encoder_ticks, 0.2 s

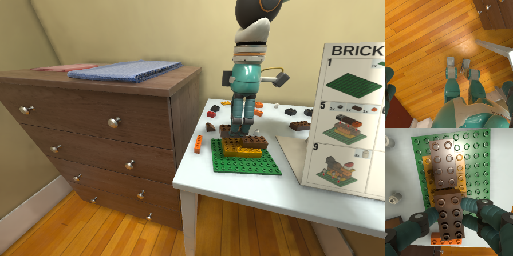R joints -41 128 25 130 -85 46 104, 287 -345 84, -3 2 -100, -61 79 3, 25, tips 0 -20 144, 12 21 146, -12 23 146. L joints 108 60 -49 114 -62 111 -4, 349 132 388, 0 0 -100, 0 -100 0, 126, tips 0 75 145, 12 -74 147, -12 -74 147. Torso joints 466. Base. Head -46 32. Camera 170 -63 257, 59 -61 -53, -72 -70 0
1583,3503,2334,3532,1076,2570,3229,25,0,-20,144,12,21,146,-12,23,146,3281,2733,1486,3340,1347,3314,2003,126,0,75,145,12,-74,147,-12,-74,147,466,0,0,2048,1527,2414

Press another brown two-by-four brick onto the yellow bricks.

1571,3512,2335,3529,1069,2553,3237,11,0,8,131,12,-3,136,-12,-2,136,3280,2735,1487,3340,1347,3314,2002,126,0,75,145,12,-74,147,-12,-74,147,466,0,0,2048,1528,2414
